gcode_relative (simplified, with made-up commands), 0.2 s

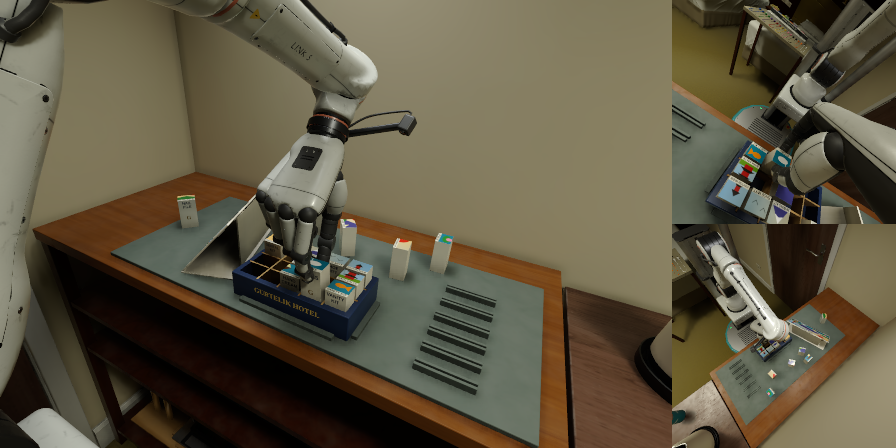R 490 -36 117, 3 -3 -100, -100 -2 -3, 12, tips 22 43 176, 22 90 177, 10 64 89, -14 61 79, -31 59 72. Base. Camera 80 -277 436, 79 40 -46, 47 -88 5

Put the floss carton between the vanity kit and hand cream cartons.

G91 G1 X2.6 Y-2.4 Z-16.4 A1.3 B1.5 C-0.1 S0.0
